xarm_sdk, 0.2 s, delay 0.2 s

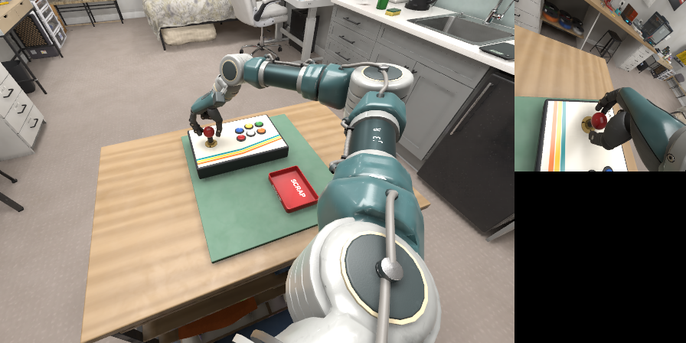R 539 -468 115, -1 0 -100, 94 35 -1, 41, tips 15 18 125, 24 75 125, 6 75 125, -10 39 63, -21 39 58. Head -56 47. Camera 96 -72 559, 37 -56 -74, -83 -55 0
arm.set_servo_cartesian([538.8, -467.8, 115.0, -179.7, -0.3, 110.5])
arm.set_gripper_position(366)
arm.move_thumb(14.7, 18.4, 124.7)
arm.move_index(23.9, 74.5, 125.5)
arm.move_middle(6.2, 74.9, 125.1)
arm.move_ring(-9.8, 39.0, 63.5)
arm.move_little(-21.5, 39.4, 58.1)
head.move(-56.4, 47.2)

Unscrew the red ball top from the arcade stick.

arm.set_servo_cartesian([538.6, -467.4, 114.9, -179.8, -0.5, 72.6])
arm.set_gripper_position(367)
arm.move_thumb(14.4, 18.1, 125.0)
arm.move_index(23.9, 75.0, 125.4)
arm.move_middle(6.1, 75.0, 124.9)
arm.move_ring(-9.8, 40.0, 65.5)
arm.move_little(-21.5, 39.0, 59.3)
